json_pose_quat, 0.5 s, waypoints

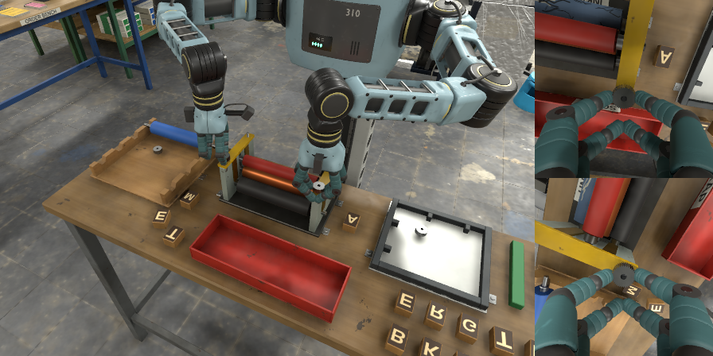R 518 -129 963, 0 0 -100, 90 44 -1, 20, tips 18 -18 130, 19 18 131, -19 5 127, -19 -7 127. L 525 121 962, 0 0 -100, -19 98 0, 19, tips 19 17 131, 19 -18 131, -19 -6 127, -19 5 127. Base. Camera 1025 273 1469, -65 -35 -67, -46 89 -1
{"right": {"position": [0.518, -0.129, 0.963], "rotation": [0.001, -0.530, -0.848, 0.003], "gripper": 0.020, "thumb": [0.018, -0.018, 0.130], "index": [0.019, 0.018, 0.131], "middle": [-0.019, 0.005, 0.127], "ring": [-0.019, -0.007, 0.127]}, "left": {"position": [0.525, 0.121, 0.962], "rotation": [0.002, 0.097, -0.995, -0.001], "gripper": 0.019, "thumb": [0.019, 0.017, 0.131], "index": [0.019, -0.018, 0.131], "middle": [-0.019, -0.006, 0.127], "ring": [-0.019, 0.005, 0.127]}, "base": [0.000, 0.000, 0.000]}

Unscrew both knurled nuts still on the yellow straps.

{"right": {"position": [0.506, -0.130, 0.963], "rotation": [0.002, -0.777, -0.629, 0.002], "gripper": 0.034, "thumb": [0.018, -0.026, 0.131], "index": [0.019, 0.026, 0.131], "middle": [-0.019, 0.019, 0.129], "ring": [-0.019, -0.020, 0.130]}, "left": {"position": [0.523, 0.109, 0.963], "rotation": [0.003, -0.229, -0.973, -0.001], "gripper": 0.033, "thumb": [0.019, 0.026, 0.131], "index": [0.019, -0.026, 0.131], "middle": [-0.019, -0.019, 0.129], "ring": [-0.019, 0.019, 0.130]}}
